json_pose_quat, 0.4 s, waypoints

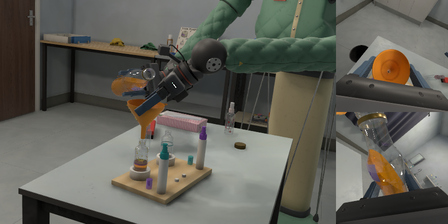R 928 -138 225, 96 -28 -5, -7 -42 91, 58. L 1048 76 214, 43 -59 -68, -81 -59 0, 88. Base. Camera 1727 756 449, -73 -64 -25, -67 73 9
{"right": {"position": [0.928, -0.138, 0.225], "rotation": [0.449, 0.662, 0.299, 0.521], "gripper": 0.058}, "left": {"position": [1.048, 0.076, 0.214], "rotation": [0.182, 0.818, -0.415, 0.354], "gripper": 0.088}, "base": [0.000, 0.000, 0.000]}

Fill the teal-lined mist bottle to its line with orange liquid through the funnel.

{"right": {"gripper": 0.054}, "left": {"position": [0.991, 0.063, 0.243], "rotation": [0.217, 0.767, -0.508, 0.327], "gripper": 0.086}}
